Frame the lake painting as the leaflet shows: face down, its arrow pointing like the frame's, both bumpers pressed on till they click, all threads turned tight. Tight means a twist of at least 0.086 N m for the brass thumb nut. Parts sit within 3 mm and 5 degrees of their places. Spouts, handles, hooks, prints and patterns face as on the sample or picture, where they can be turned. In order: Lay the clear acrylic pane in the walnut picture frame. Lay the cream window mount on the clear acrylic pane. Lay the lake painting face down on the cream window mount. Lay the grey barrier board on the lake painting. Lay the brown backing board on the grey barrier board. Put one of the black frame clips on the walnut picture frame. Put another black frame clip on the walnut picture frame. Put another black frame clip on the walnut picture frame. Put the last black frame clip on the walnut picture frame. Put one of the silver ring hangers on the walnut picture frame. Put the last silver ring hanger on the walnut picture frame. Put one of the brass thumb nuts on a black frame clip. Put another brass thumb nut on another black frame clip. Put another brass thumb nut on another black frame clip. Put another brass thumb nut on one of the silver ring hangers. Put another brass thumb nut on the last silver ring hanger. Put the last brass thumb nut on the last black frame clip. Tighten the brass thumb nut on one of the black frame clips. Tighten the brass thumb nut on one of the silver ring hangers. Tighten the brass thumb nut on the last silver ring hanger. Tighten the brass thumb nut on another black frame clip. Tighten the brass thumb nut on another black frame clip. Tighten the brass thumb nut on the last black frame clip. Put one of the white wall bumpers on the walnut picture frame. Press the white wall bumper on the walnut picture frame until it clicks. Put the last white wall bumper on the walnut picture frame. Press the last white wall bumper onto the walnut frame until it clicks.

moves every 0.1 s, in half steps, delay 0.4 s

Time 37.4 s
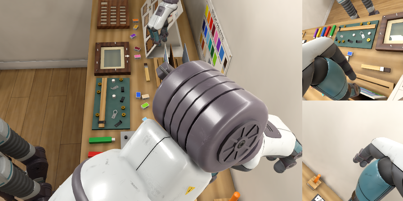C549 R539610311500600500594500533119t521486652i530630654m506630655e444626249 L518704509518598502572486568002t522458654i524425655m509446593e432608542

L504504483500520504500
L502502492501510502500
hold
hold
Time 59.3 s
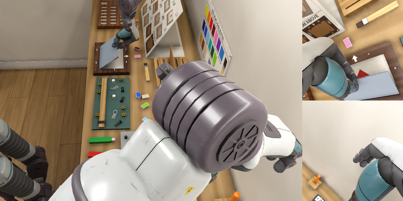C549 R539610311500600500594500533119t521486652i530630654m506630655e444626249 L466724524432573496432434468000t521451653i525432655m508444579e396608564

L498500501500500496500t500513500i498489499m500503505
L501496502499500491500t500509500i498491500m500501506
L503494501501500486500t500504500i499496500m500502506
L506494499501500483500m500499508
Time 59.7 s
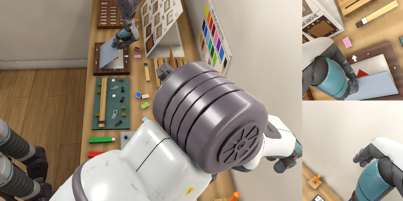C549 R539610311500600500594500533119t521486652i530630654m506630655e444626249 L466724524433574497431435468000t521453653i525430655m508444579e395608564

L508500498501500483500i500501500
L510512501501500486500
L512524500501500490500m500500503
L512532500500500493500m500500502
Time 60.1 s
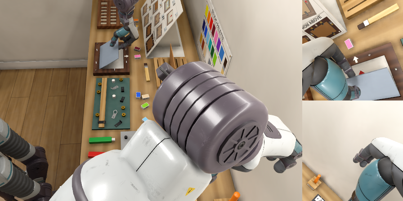C549 R539610311500600500594500533119t521486652i530630654m506630655e444626249 L467724524439579497426441468008t521463653i523421655m509447586e391608566

L512534500501500494500
L512530500500500493500e511508495
L510524501501500490500
L506506501502500480500
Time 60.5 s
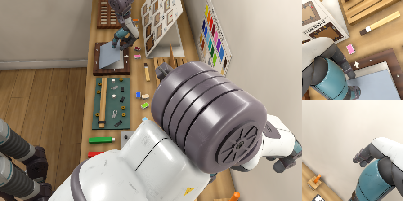C549 R539610311500600500594500533119t521486652i530630654m506630655e444626249 L469727524446584497421448468008t522462653i523421655m509446592e390610566

L499490503502500473500
L494472501502500468500
L491466501502500468500
L493468500502500473500
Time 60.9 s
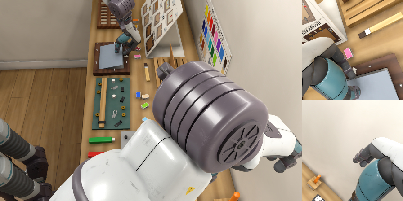C549 R539610311500600500594500533119t521486652i530630654m506630655e444626249 L472733524452588498417454468008t522462653i523421655m509446593e389612566

L494476499502500480500
hold
hold
hold
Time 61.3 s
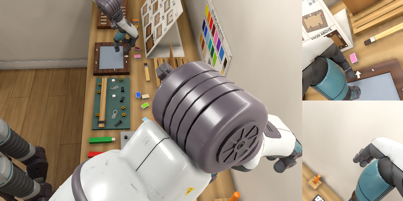C549 R539610311500600500594500533119t521486652i530630654m506630655e444626249 L472728525473596499409474467008t522462653i523421655m509446593e375611569

L500500500
L500498500
L511494498t500496500i501504500
L524490497499500498500
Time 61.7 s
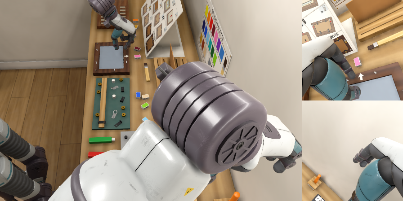C549 R539610311500600500594500533119t521486652i530630654m506630655e444626249 L472725524479598499408480467008t522462653i523422655m509446593e372611570

L545482493500500496500t500501500i500499500
L563472487500500493500t501493498i501507498m500500499
L576462479501500490500t500500501i499500500m500500501e550490490
L583458475502498487500t500496499i500504499m500500499e554490488
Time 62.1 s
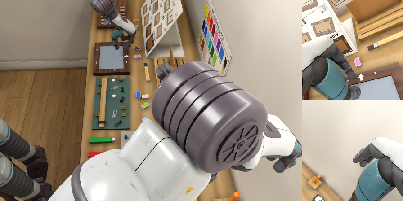C549 R539610311500600500594500533119t521486652i530630654m506630655e444626249 L473725524479598499408480467006t522461653i524423655m509446593e374611570

L583454468502500485500t501487496i502513496m500500497e553494486
L580456462501500483500t500501500i500498501m499500500e550498486
L578458459501500483500t500497500i500501500m500501500
L579462456501500483500t500497499i500502499m500500496
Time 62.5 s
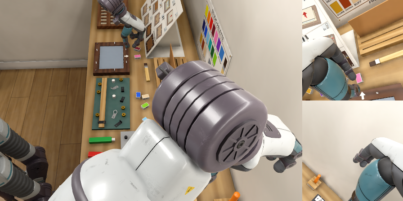C549 R539610311500600500594500533119t521486652i530630654m506630655e444626249 L488718521485599499407486467001t522457653i524427654m509446593e384609567

L582470454501500483500t499504501i499496501m500500501
L582480457501500483500i499495502
L576494463502500485500t499507502m500500503
L567502471501500486500m500500501
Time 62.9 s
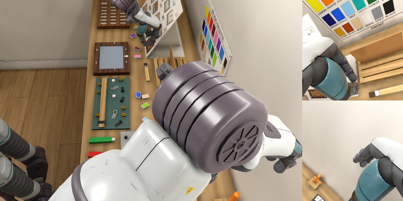C549 R539610311500600500594500533119t521486652i530630654m506630655e444626249 L506709512497600500406497467000t522454652i525429654m508446592e395609564

L550508481500500488500e535514481
L528510492500500493500
L513504499
hold
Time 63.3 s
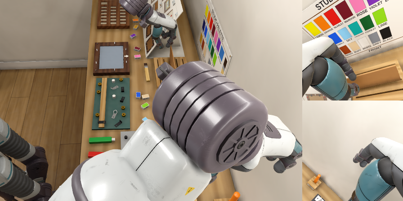C549 R539610311500600500594500533119t521486652i530630654m506630655e444626249 L524705503508600501406508467001t521457653i524426655m508446592e407613558

hold
hold
L503508501
L507516500499500503500
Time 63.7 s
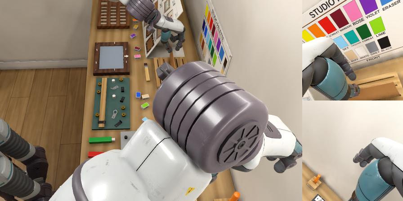C549 R539610311500600500594500533119t521486652i530630654m506630655e444626249 L530707501512599501406512467002t521458653i524426655m508446593e410614556

L512524500500500507500
L513528502500500507500
L508526502500500504500
L502522499
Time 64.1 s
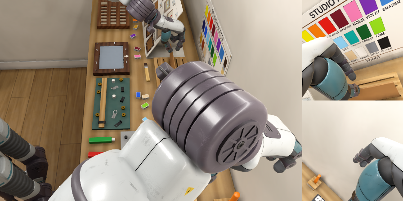C549 R539610311500600500594500533119t521486652i530630654m506630655e444626249 L530708501512599500406512467002t521458653i524426655m508446593e411615556

L498516501
L498514501
L500510500
L499508498
